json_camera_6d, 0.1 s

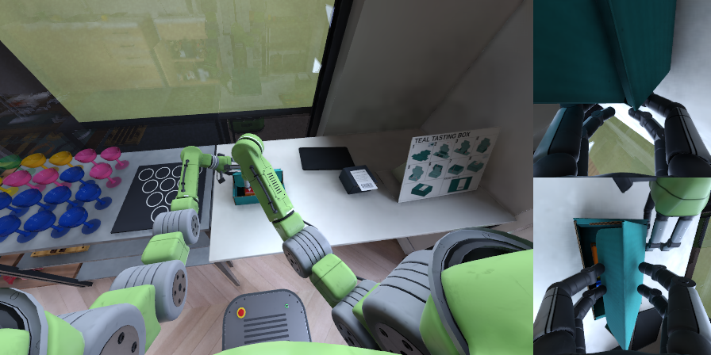R -63 -5 742, -4 28 96, -11 -96 27, 47, tips 19 -31 146, 18 31 147, -18 31 146, -18 -32 147. L -123 -43 881, 67 14 73, -73 26 63, 19, tips 18 18 146, 18 -18 147, -18 -18 147, -18 18 147. Base. Head -7 52. Camera 1482, 0 -62 -79
{"right": {"position": [-0.063, -0.005, 0.742], "rotation": [-0.993, 0.089, -0.072, -0.105, -0.956, 0.273], "gripper": 0.047, "thumb": [0.019, -0.031, 0.146], "index": [0.018, 0.031, 0.147], "middle": [-0.018, 0.031, 0.146], "ring": [-0.018, -0.032, 0.147]}, "left": {"position": [-0.123, -0.043, 0.881], "rotation": [0.104, 0.955, -0.276, -0.733, 0.261, 0.628], "gripper": 0.019, "thumb": [0.018, 0.018, 0.146], "index": [0.018, -0.018, 0.147], "middle": [-0.018, -0.018, 0.147], "ring": [-0.018, 0.018, 0.147]}, "base": [0.000, 0.000, 0.000], "head": [-0.119, 0.902]}

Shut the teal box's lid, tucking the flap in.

{"right": {"position": [-0.063, 0.002, 0.749], "rotation": [-0.993, 0.089, -0.072, -0.105, -0.957, 0.271], "gripper": 0.046, "thumb": [0.019, -0.031, 0.146], "index": [0.018, 0.031, 0.147], "middle": [-0.018, 0.030, 0.146], "ring": [-0.018, -0.030, 0.146]}, "left": {"position": [-0.122, -0.043, 0.881], "rotation": [0.103, 0.956, -0.276, -0.733, 0.260, 0.629], "gripper": 0.020, "thumb": [0.018, 0.018, 0.146], "index": [0.018, -0.018, 0.147], "middle": [-0.018, -0.018, 0.147], "ring": [-0.018, 0.018, 0.146]}, "base": [0.000, 0.000, 0.000], "head": [-0.117, 0.901]}
